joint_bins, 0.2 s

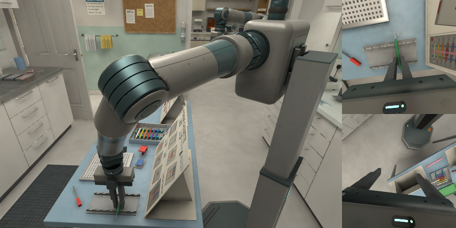R joints 103 59 -86 131 -75 97 -107, 441 -279 406, 0 0 -100, 0 100 0, 128. L joints 46 94 -98 106 -106 39 -30, 278 626 26, 0 0 -100, -77 -64 0, 15. Torso joints 924. Base. Camera -211 884 682, 59 -66 -46, -74 -67 1

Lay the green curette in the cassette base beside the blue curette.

128 128 128 128 128 128 128 255 128 128 128 128 128 128 128 0 128 128 128 128
